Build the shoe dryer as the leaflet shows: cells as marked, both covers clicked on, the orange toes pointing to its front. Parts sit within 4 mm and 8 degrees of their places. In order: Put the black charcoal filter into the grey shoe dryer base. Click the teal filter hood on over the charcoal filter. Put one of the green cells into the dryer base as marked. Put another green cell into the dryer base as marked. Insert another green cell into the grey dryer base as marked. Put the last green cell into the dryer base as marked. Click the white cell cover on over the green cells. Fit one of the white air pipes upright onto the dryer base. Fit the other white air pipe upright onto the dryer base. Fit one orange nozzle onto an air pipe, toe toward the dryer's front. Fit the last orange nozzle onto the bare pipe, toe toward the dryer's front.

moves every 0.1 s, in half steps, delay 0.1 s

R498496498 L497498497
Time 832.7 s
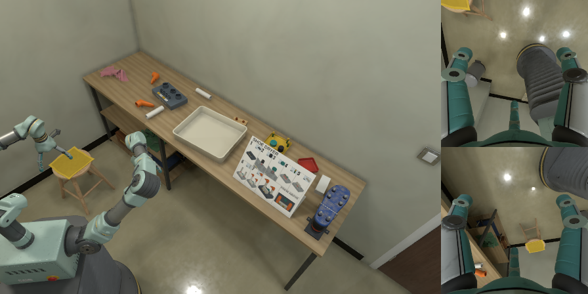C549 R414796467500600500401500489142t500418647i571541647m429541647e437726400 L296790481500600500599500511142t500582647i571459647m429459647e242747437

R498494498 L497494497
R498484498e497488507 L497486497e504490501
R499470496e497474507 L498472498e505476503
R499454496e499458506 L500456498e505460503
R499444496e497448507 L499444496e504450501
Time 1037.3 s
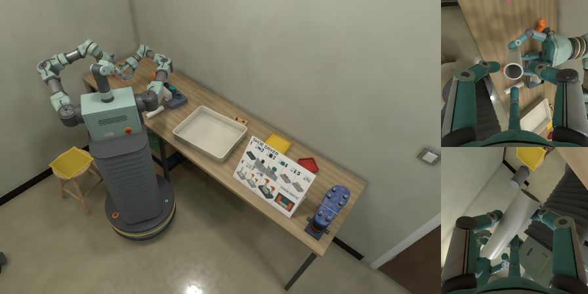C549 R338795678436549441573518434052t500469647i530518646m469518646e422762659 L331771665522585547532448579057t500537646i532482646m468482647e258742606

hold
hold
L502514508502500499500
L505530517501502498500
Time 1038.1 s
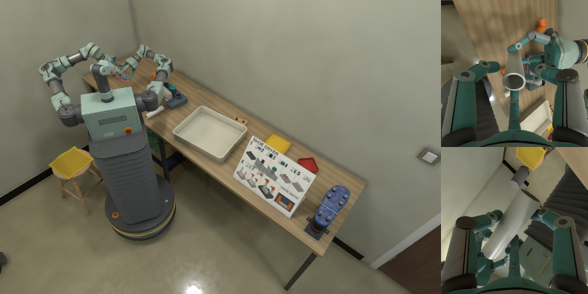C549 R338795678436549441573518434052t500469647i530518646m469518646e423762659 L332778670524585547532447578057t500537646i532482646m468482647e260748609

L504514505e506518507
Le503510503
hold
hold
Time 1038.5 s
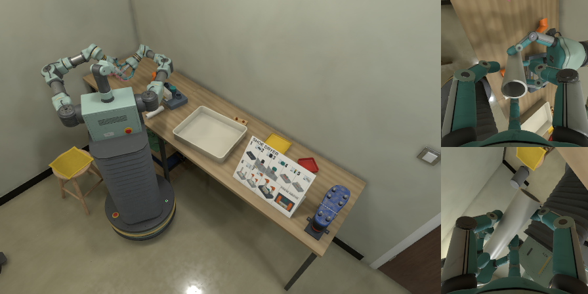C549 R338795678436549441573518434052t500469647i530518646m469518646e423762659 L333780671524585548532447578057t500537646i532482646m468482647e260750609

hold
Lt500496500i497502500m504502500
Li496502500
Lt500496500i496502500m504502500
Lt500496500i496502500m504502500
Lt500496500i496502500m504502500
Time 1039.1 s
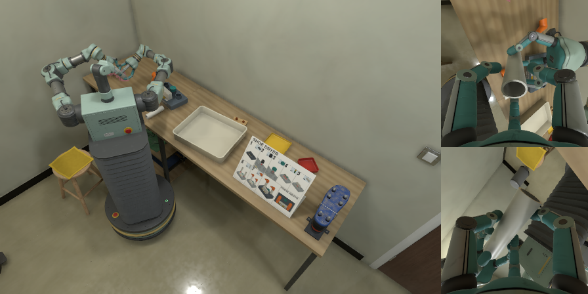C549 R338795678436549441573518434052t500469647i530518646m469518646e423762659 L333780671524585548532447578049t500532646i528484646m472484647e260750609

Lt500496500i496502500m504502500
Lt500496500i496502500m504503500
Lt500496500i496502500m504503500
Lt500496500i496503500m504503500
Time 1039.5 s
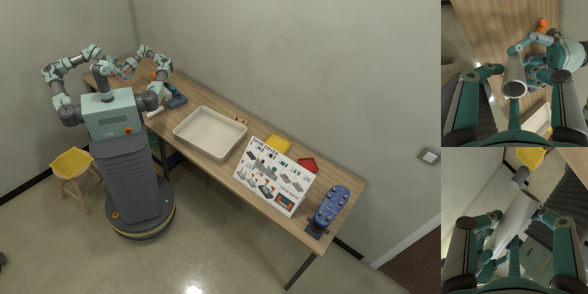C549 R338795678436549441573518434052t500469647i530518646m469518646e423762659 L333780671524585548532447578038t500527646i523486646m477487647e260750609

Lt500496500i496503500m501500500
Lt500496498i494504497m507504497
Lt500485493i480511489m521512489
Lt500480490i474515484m527516483
Li475514486m526515485
Lm526514485
hold
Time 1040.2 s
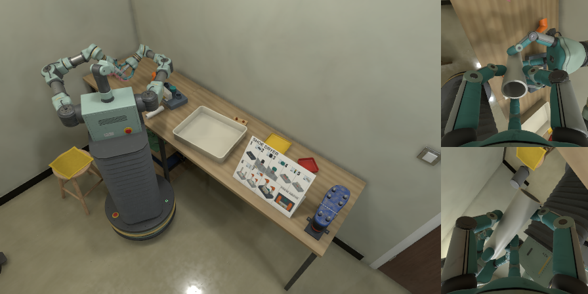C549 R338795678436549441573518434054t500468647i530519646m468519646e423761659 L333780671524585548532447578031t500524645i520488646m479489646e260750609

hold
Rt500501500i501500500m499500500
Rt500499500i499500500m501500500
Rt500499500i501501500m499501500
Rt500498500i503501500m498501500
Rt500497500i504502500m496502500
Rt500492500i506502500m495503500
Ri504501500m496502500
Ri501500500m499500500
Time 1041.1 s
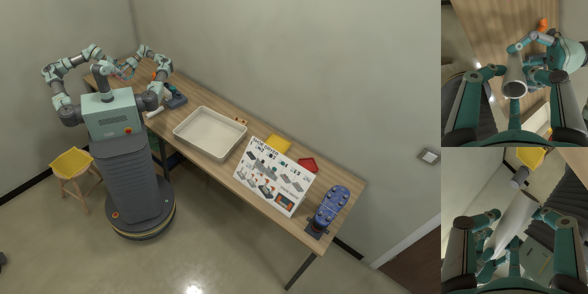C549 R338795678436549441573518434062t500464647i534520646m465521646e423762659 L333780671524585548532447578031t500524645i520488646m479489646e260750609

Rm501499500
hold
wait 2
R504494501
R515486510
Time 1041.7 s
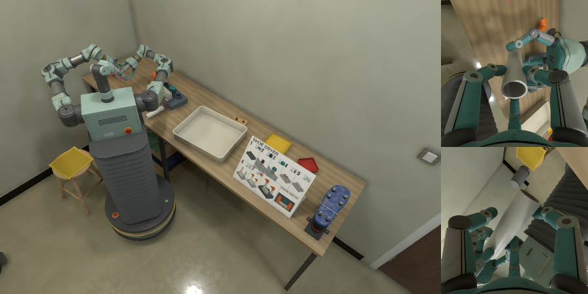C549 R338795678436549441573518434066t500459647i535520646m464521646e423761659 L333780671524585548532447578031t500524645i520488646m479489646e260750609

R526476520
R537468529
R538466531
R534470526
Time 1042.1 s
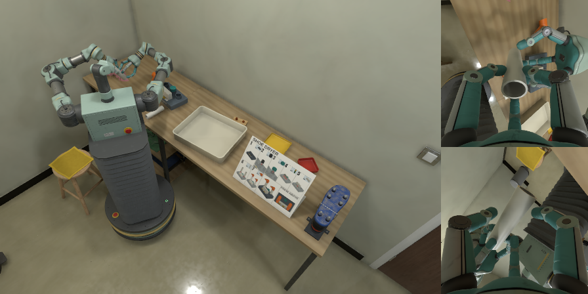C549 R344790683436549441573518434066t500459647i535520646m464521646e422759659 L333780671524585548532447578031t500524645i520488646m479489646e260750609

R523478516
Li475512486
R504494499
hold
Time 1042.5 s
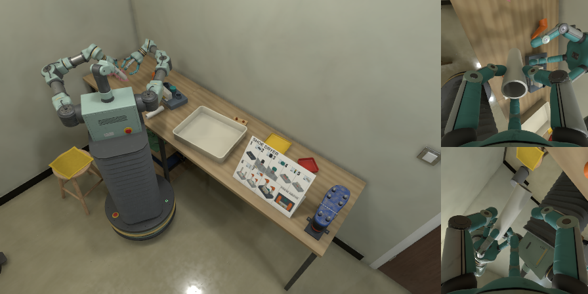C549 R347788686436549441573518434066t500459647i535520646m464521646e421757659 L333780671524585548532447578031t500523645i520488646m479489646e260750609

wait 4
R496498493
hold
hold
hold
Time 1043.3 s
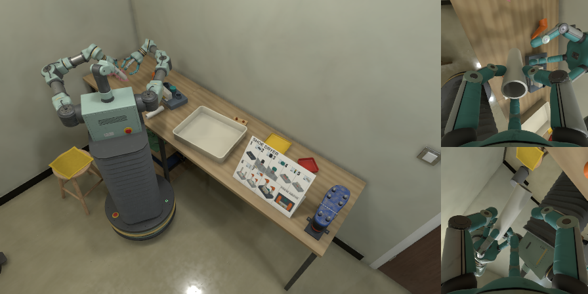C549 R347788686436549441573518434066t500459647i535520646m464521646e421757659 L333780671524585548532447578031t500523645i520488646m479489646e260750609

B500500499
B496500489
B490500472
B484500455
B480500444
